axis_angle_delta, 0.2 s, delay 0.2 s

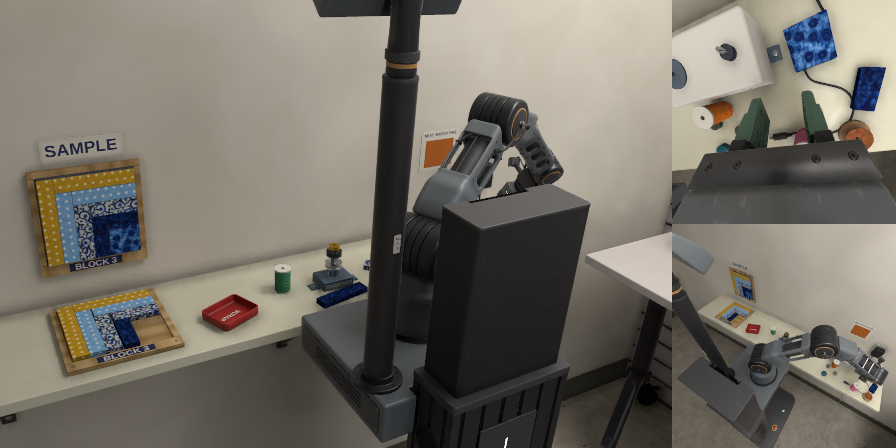R 348 -487 972, 51 4 -86, -10 -99 -10, 41. Base. Camera -866 728 1697, 78 -45 -42, -48 -87 4

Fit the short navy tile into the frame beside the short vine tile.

position: 0.0 -9.9 -2.2; rotation: -0.52 -0.25 -0.82 12.0
base: 0.0 0.0 0.0
